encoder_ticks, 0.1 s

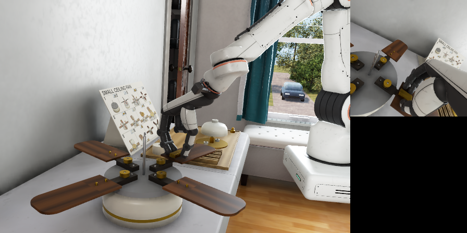R joints -33 10 116 -63 56 83, 565 190 134, 0 -1 -100, 84 -55 0, 28, tips 22 41 176, 34 92 178, 8 90 178, -14 57 91, -30 56 83. Torso joints 417. Base. Camera 497 1046 432, 9 -97 -23, -99 -10 5
1675,2163,3373,1331,2685,2988,28,22,41,176,34,92,178,8,90,178,-14,57,91,-30,56,83,417,0,0,2048

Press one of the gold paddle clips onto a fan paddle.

1675,2155,3368,1336,2695,2973,11,23,54,173,33,86,177,8,85,176,-14,57,87,-30,56,79,417,0,0,2048
